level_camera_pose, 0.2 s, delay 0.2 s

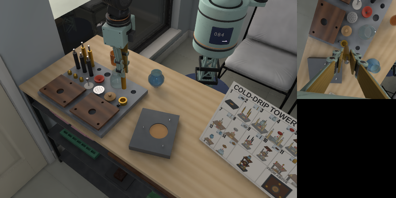R -105 726 825, -1 100 1, 35 -1 94, 20. Base. Camera 1774, 1 74 67, 100 -1 0
R474681456499600501535499594020 B500500500

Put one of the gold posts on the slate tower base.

R491687431500600500497500600000
